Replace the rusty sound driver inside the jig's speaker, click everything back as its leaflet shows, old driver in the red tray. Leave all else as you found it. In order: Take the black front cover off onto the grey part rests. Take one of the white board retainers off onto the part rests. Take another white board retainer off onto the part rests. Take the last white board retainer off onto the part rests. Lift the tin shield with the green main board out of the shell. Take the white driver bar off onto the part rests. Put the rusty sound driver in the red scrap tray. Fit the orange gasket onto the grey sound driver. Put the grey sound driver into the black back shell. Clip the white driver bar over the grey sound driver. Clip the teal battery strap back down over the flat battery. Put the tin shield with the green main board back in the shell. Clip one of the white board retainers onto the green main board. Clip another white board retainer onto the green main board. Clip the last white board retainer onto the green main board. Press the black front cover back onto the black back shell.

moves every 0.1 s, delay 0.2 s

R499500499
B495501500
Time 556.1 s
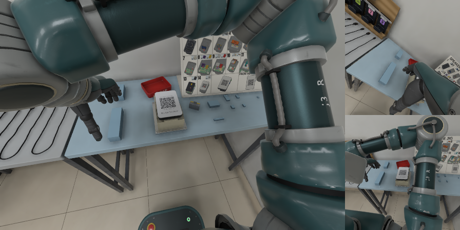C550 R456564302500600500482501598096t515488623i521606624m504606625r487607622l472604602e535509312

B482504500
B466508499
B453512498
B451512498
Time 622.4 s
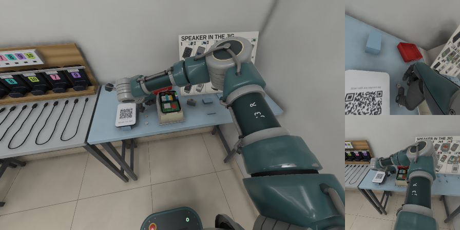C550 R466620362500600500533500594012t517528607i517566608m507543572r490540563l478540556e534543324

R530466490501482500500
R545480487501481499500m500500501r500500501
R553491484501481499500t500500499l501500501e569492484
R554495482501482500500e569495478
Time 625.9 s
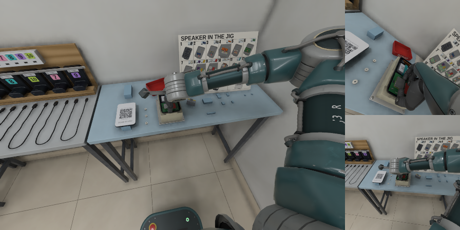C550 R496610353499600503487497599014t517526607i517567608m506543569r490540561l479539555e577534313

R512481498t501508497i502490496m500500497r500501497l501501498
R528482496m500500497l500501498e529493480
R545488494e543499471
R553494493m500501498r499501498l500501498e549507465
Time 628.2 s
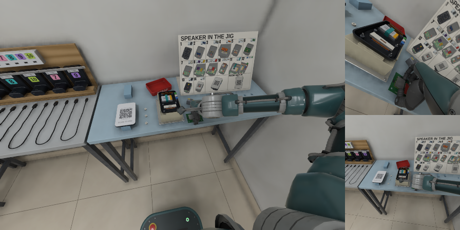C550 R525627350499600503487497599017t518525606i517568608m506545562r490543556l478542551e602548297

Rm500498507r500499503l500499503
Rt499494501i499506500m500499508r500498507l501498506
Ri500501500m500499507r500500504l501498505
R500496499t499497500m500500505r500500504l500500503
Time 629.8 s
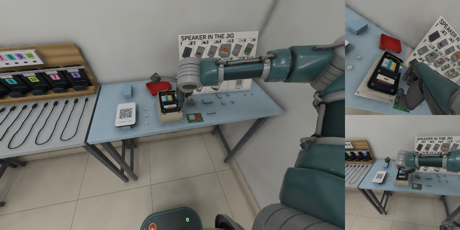C550 R506603353500600494503506600012t517527606i518565607m506543574r490540566l478539559e586534307

R496505499500500500500t500498501i499504501m500500501r500500501l500500501
Ri499502501
R499500499
hold
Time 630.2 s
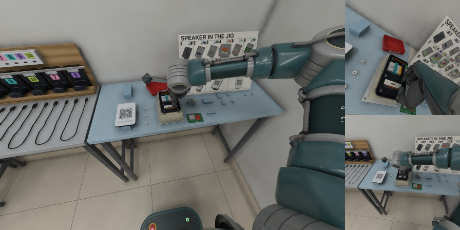C550 R502605354500600493505507600008t518530606i518563607m506543574r490540566l478539559e579533312

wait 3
R498509498
R496517498
R496520498
R498513499
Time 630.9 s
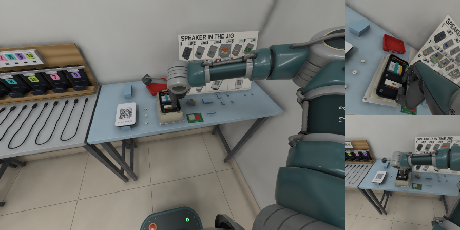C550 R501608354500600493505507600010t518529606i517565608m506543574r490540566l478539560e579534312

R499507498
hold
hold
Rt500499501
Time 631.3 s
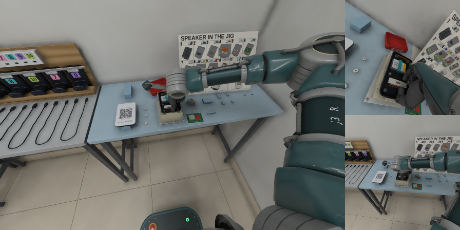C550 R501612354499600493505507600009t518530606i517565608m506543574r490540566l478539560e577537314

Ri500500499
Rt500504501i501495500
hold
Rt500505500
Ri501495500
R500503499i500499500
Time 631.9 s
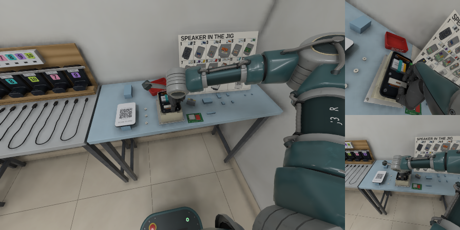C550 R501612354499600493505507600006t518531607i518561608m506543574r490540566l478539560e577537314

Rt500503500
Rt500502498i500496498r500500499l501500499
Rt501509495i502489494m500500497r500500497l501500498
Rt502516490i504483489l501500497
Rt503518489i504482488m500500497r500500497
Rt502519489i504481488m500500497r500500497l500500497
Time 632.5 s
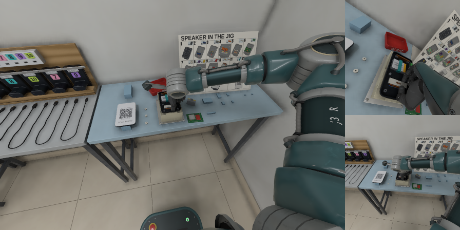C550 R501612354499600493505507600003t517533606i518559608m506543573r490540565l479540559e577537314

Rm500500497r500500497
R500502498502501500500m500500497r500500497l500500498
R500500498506501499500m500500497r500500497l501501498
R500499498508500499500e499498500
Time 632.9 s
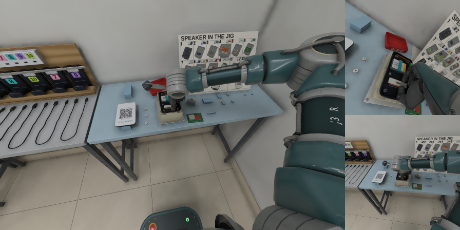C550 R501612354499600493505507600003t518533607i518559608m506543569r490540561l479540555e578537314

R499499498509500499500m500500497r500501497l500501498
hold
R500501499504501500500
R500501499t503518489m500501498r499501499l500501498
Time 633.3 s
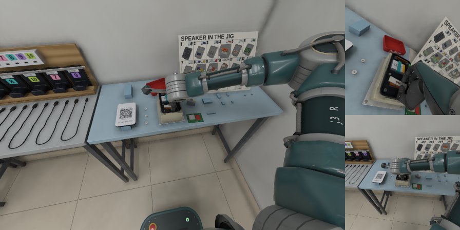C550 R501611354500600504505497600002t517534606i519558608m506544566r491540558l479541553e578536314

R500501499503500499500
R500501499504500499500
R500500499505500499500m500501499r500502499
hold
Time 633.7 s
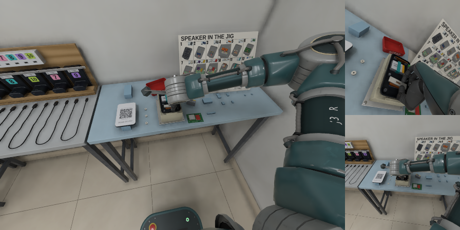C550 R501611354500600506504494600002t517534607i519558609m506544563r490541557l478542551e577536314

R500501499502501500500
hold
hold
Rt502514492i502486491
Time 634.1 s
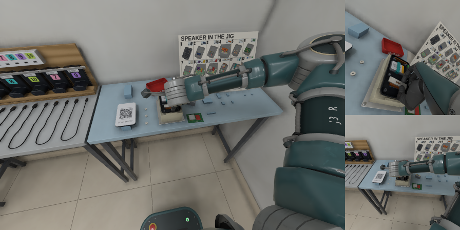C550 R501611354500600510505490599003t517534607i519558609m506545563r490543556l478542551e577536314

Rt501505497i501495497
Rt500499500i499500500
Rt499498500i498502500
Rt500497500i499503500
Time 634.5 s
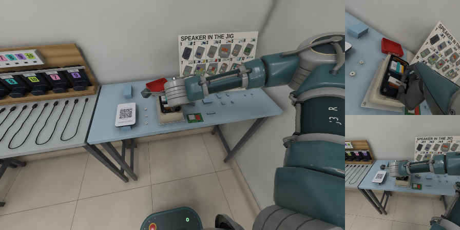C550 R501611354500600510505490599003t518534606i520558609m506545563r490543556l478542551e577537314

Rt500496501i500503500
Rt500495501i500504500
Rt500494501
Rt500494501
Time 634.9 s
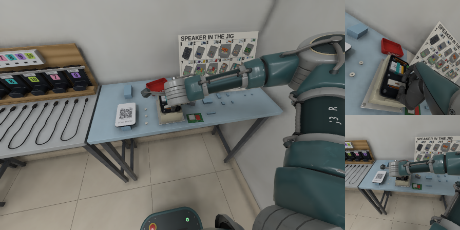C550 R501610355500600510505490599006t517533606i519561609m506545563r490543556l478542551e577536314

Rt500494501
hold
R499503498496500500500t500495502
R499504498491500500500
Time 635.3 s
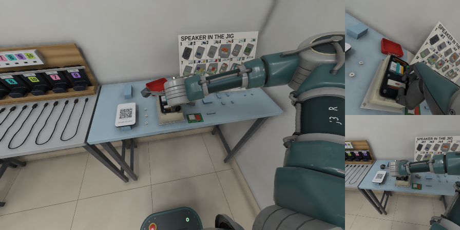C550 R501610355500600510505490599011t517529606i519563609m506545563r490543556l478542551e577536314

R500504499488500500500
R500503499488499500500t500498501
R500503498
R499503498497500500500t500502500
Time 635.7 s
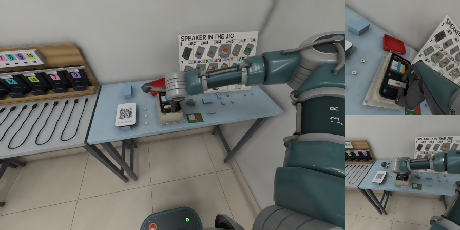C550 R501611354500600498506502600013t517526607i519563609m506545563r490543556l478542551e577536314

Rt500503499
Rt500503499i499500500
R499502499
Rt501505500i500494499m500498512r500497510l501497509
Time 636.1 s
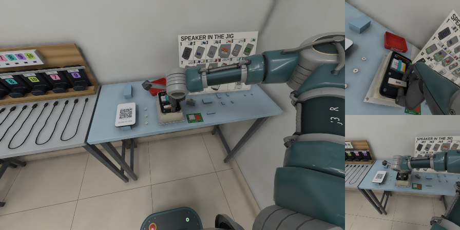C550 R501612354499600493506507600012t517528607i519563609m506545563r490543556l478542551e577537314

hold
Rt501505500i501494499
Rt500503500i501495500
Rt500499500i500499500
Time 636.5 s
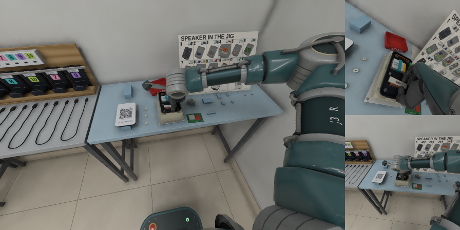C550 R501612354499600493505507600004t518532607i518558608m506543573r490540565l479539559e577537314

Rt500501499i500497498m500500499l500500499
Rt500502498i500496497m500500497r500500497l500500498
Rt500504498i501495497l500500497
Ri501495498m500500497r500500497
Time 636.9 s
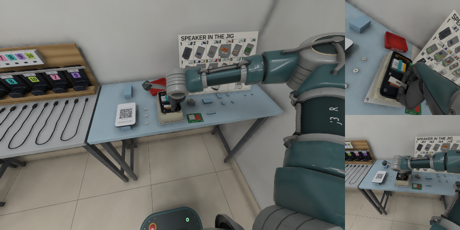C550 R501612354499600493505507600003t518532606i518557608m506543574r490540566l479539559e577537314

R499498499t500503499m500500497r500500497l501501498
R499496499501500500500m500500497r500501498e500496499
R499495499502500500500e501495498
R499494499t500503498i501493496m500500497r500501498l500501498
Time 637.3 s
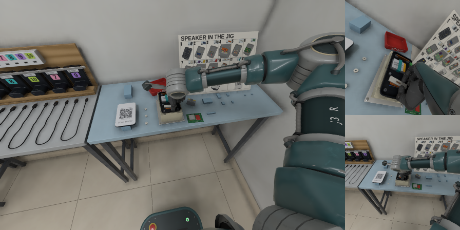C550 R501612354500600493505507600003t518533606i518558609m506543570r490540562l479539556e577537314

R500493499503500500500t500505498i501492496r500501498
R499493499t500506497i501491495m500500497r500500497l500500498
R499496498i502491495r500501497l500500498
Rm500501498
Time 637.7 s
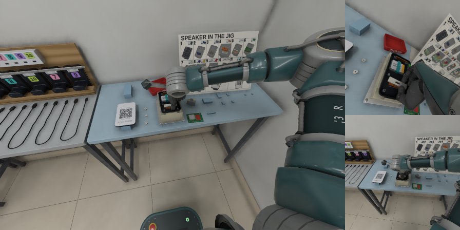C550 R501609354499600496505504600003t518533607i518557609m507543567r490541560l479541554e578535313

hold
Rt500507496m500501498r499501498l500501499
hold
hold
R502491499t500508496i501491495l500501499
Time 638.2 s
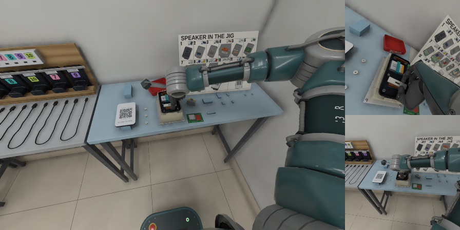C550 R501609354499600496505504600003t518533607i519557609m507545564r490542557l478541552e578534313

R508484499t500508495
R524484500500499500500
R541491501500497500500e539502475
R554497501500497500500e548507467
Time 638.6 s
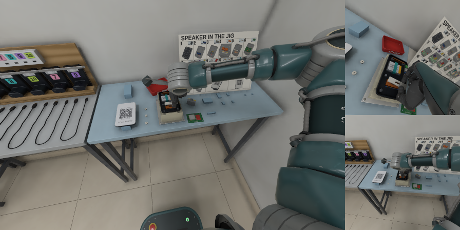C550 R503605354499600496505504600003t518533607i518557609m507545563r490543556l478542551e579533312

R558498501500497500500e547511463
R558500500500497499500e546516460
R557500501500496499500e542518458
R557500500500496499500e537519457
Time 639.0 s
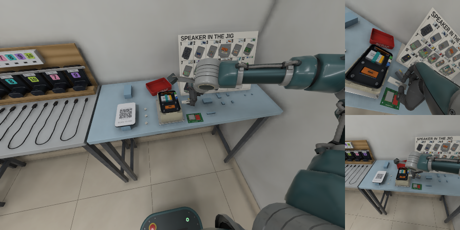C550 R524604355499600496501504600003t518533607i518557609m507545563r490543556l478542551e596535300

R558499501500497500500e533520456
R558499501500497500500
R557502501500497500500
R553510500500497499500
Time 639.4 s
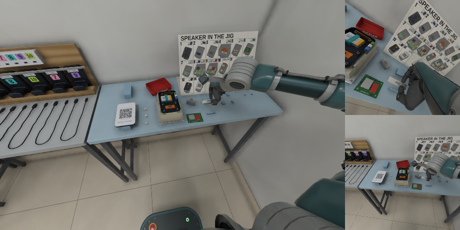C550 R547604355500600496496504600003t518533607i518557609m507545563r490543556l478542551e611543283

R546521500500497499500
R529536500500497499500
R511545500500497500500
R500542500
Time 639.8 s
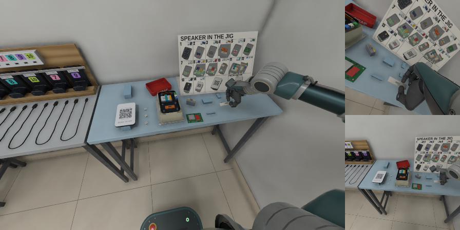C550 R567610356500600496492504600003t518533607i518557609m507545563r490543556l478542551e619551269

R498531500
R499520499
R499512498
R499505499
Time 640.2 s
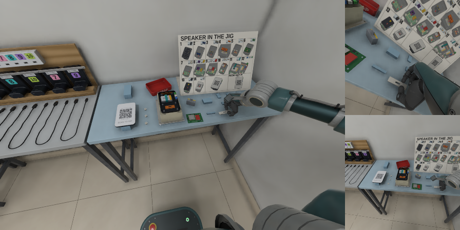C550 R568625356500600495489505599003t518533607i518557609m507545563r490543556l478542551e619554269

R499502499
hold
hold
Rt500504498i501495497
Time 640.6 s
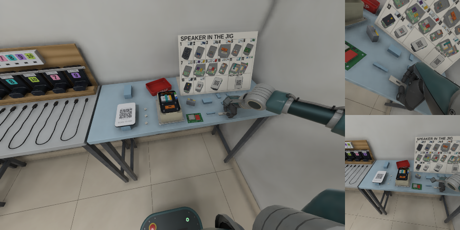C550 R568627356500600496489504599003t518533607i518557609m507545563r490543556l478542551e618554270

Rt500500501i500499500
Rt500499500i500501500
Rt500498500i500502500
Rt500497500i500503500
Rt500496500i499503500
Rt500495500i499508499m500499504r500500503l501498502
Rt500498500i499508499m500500506r500499504l500499502
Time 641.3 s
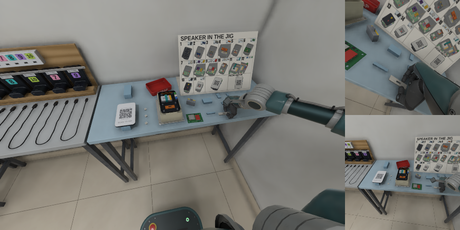C550 R568627356500600496490504599006t518531607i518559609m507545563r490543556l478542551e618554270

Rt499501500i499507499m500500506r500498507l500499504
Rt500502500i500501500m500500506l500499503
R499493499i500498500m500499505r500500504l501498504
R499484499r500500502l501498503
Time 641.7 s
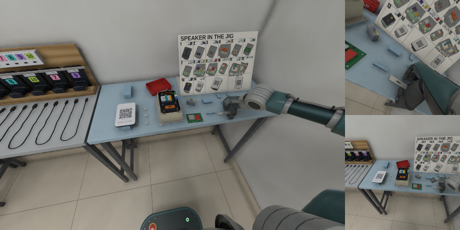C550 R568627356500600496490504599012t518528607i517567607m507544569r490541561l478541554e618554270

R499470499m500500502r500500502l501499504
R499456498r500500502l500500502
R491450498500501500500t500504500i501495500r500500502l500500502
R476455498
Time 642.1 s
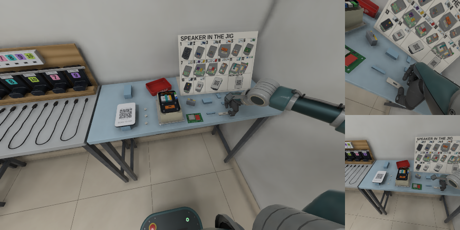C550 R568620356500600496490504599010t518529607i517565608m507543573r490541565l479539558e619554268

R458470498499501500500t500504500i501495500
R446485498499501500500i500497500e484482534
R440496497499502499500t500502500e479479540
R438499497t500502500e474479543
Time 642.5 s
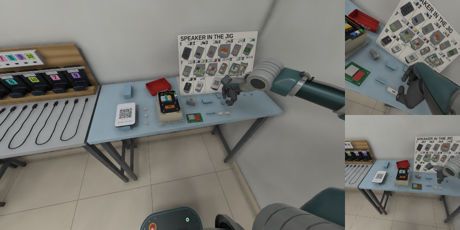C550 R557604356500600495491505599004t518533607i518560608m507544574r490541566l478539560e618551272

R437499497499501500500t500500499i500498499e469481544
R438499496499501501500t500505496i501492496m500500498r500500498l501501498e465484543
R438499497t500500499i500499499m500500501r500499500l501500500e460484542
R438499497500501500500t500505498i501496498m500500499r500500498l501501499
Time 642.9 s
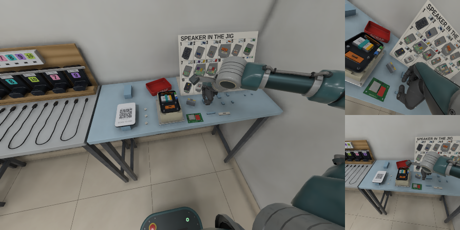C550 R533604355501600494493506600001t518535606i518558607m507544574r490541566l478539560e608542288

R439500497499501500500t499498502i499504502m500500502r500500501l500500501
R441499496499502500500
R451503497e460493526
R467508498t500499501
